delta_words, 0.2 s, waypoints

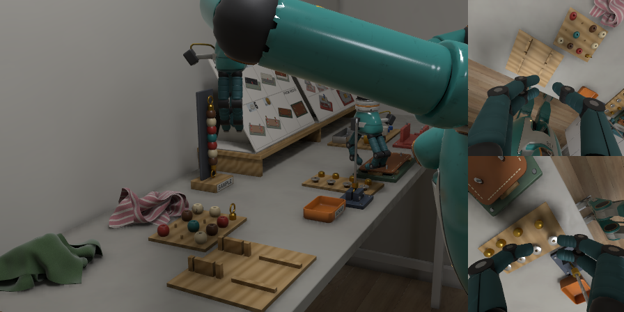R 322 423 1379, 0 100 -1, 45 -1 -89, 32, tips 0 -27 129, 12 23 130, -12 23 130. L -8 212 1000, 0 100 0, 9 0 100, 20, tips 0 19 145, 12 -18 146, -12 -18 147. Base. Camera 484, -1 27 96, 100 3 0

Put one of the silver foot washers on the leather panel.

R left 11 down 8 near 19 tipaway 0 close 3t500502500i500500500m500500500 L right 0 open 1t500500501i500500500m500499500
